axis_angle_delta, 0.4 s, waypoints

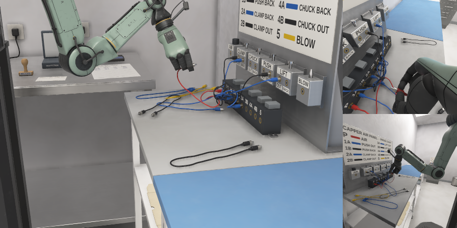R 547 118 157, 43 31 -85, 1 -94 -34, 0, tips 22 43 128, 25 66 131, 8 54 76, -14 52 68. Base. Camera 219 -1326 477, 17 93 -32, 98 -18 -1

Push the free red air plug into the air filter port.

position: 6.6 14.9 1.5; rotation: -0.76 -0.43 -0.49 3.1; gripper: 0.1; thumb: 0.4 2.1 -1.2; index: 0.4 -2.1 -1.4; middle: 0.0 0.0 0.0; ring: 0.0 0.0 0.0
base: 0.0 0.0 0.0
